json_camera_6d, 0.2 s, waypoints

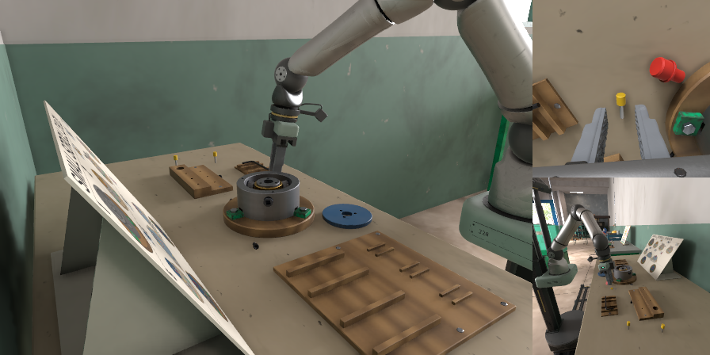R 22 -22 915, -15 94 31, 20 34 -92, 27. Camera 348, -2 -94 -35
{"arm": {"position": [0.022, -0.022, 0.915], "rotation": [0.967, 0.076, 0.244, 0.204, 0.341, -0.918], "gripper": 0.027}}

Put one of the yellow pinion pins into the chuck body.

{"arm": {"position": [0.023, -0.018, 0.916], "rotation": [0.974, 0.088, 0.209, 0.169, 0.335, -0.927], "gripper": 0.027}}
